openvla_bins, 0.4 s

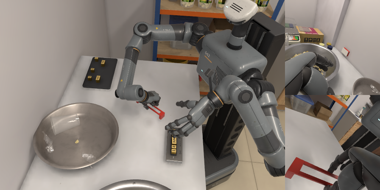R 44 56 1314, 2 64 77, 82 -45 35, 14, tips 17 25 123, 25 66 125, 6 44 64, -14 42 56. L 116 76 874, -73 20 66, 35 -72 60, 96, tips 17 13 122, 29 -106 123, 6 -107 125, -18 -107 121. Base. Camera 1109, 1 -68 -73

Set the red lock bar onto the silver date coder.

156 161 97 127 168 171 0 128 128 128 128 128 128 128 128 128 128 128 128 128 128 128 128 128 128 255 128 128 128 128 128 128 128 128 128 128 128 128 128 128 128
